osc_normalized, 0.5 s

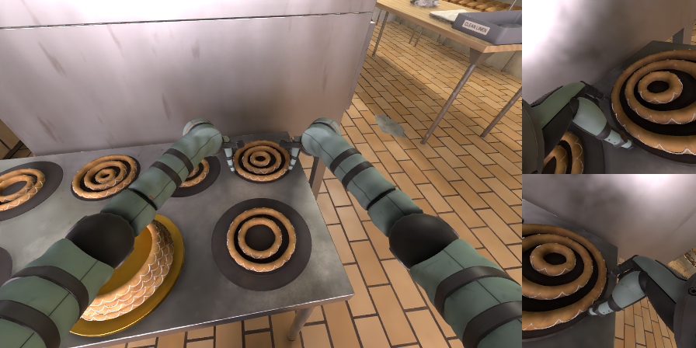R 745 -96 19, 4 26 -97, 99 -13 1, 40, tips 13 4 106, 13 76 107, 5 37 58. L 745 92 19, 4 -26 -97, -99 -12 -1, 53, tips 13 5 104, 13 -84 105, 5 -37 62. Base. Head 0 33. Camera 206 0 516, 69 0 -72, 0 -100 0

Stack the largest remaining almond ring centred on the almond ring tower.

[0.010, 0.078, -0.038, 0.000, 0.000, 0.000, -0.34, -0.003, -0.070, -0.012, 0.000, 0.045, -0.014, 0.000, 0.000, 0.034, 0.008, -0.080, -0.033, 0.000, 0.000, 0.000, -0.30, 0.000, 0.000, 0.000, 0.000, 0.000, 0.000, 0.000, 0.000, 0.000, 0.000, 0.000, 0.000, 0.000, 0.000]
